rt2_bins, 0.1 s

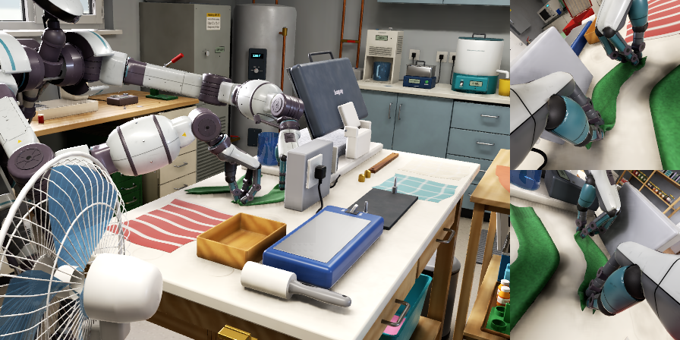R 860 0 901, 1 1 -100, 71 71 1, 0, tips 22 47 154, 31 63 155, 6 60 154. L 913 180 902, 1 -2 -100, -60 80 -2, 0, tips 21 -45 155, 31 -61 154, 6 -60 154. Base. Camera 1574 -1301 1417, -44 85 -28, 88 47 4

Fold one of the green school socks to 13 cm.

0 128 128 128 128 128 128 255 128 128 128 128 128 128 128 128 128 128 128 128 128 128 128 254 128 128 128 128 128 128 128 128 128 128 128 128
